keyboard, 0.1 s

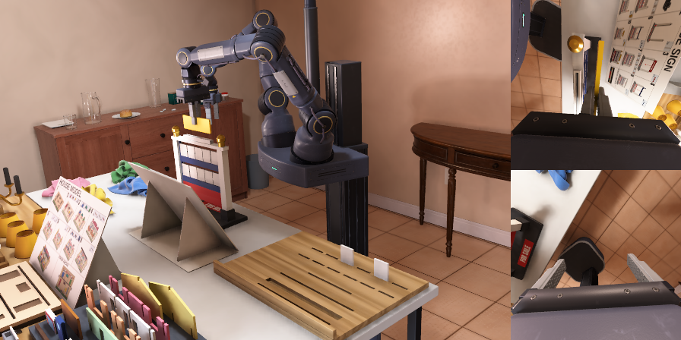R -219 440 2259, 0 100 0, 19 0 98, 110. L -234 350 1783, 0 100 0, -75 0 -66, 5. Base. Camera 737, -2 29 96, 100 7 0

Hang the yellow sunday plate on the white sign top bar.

L> a3 r1 w22 x5
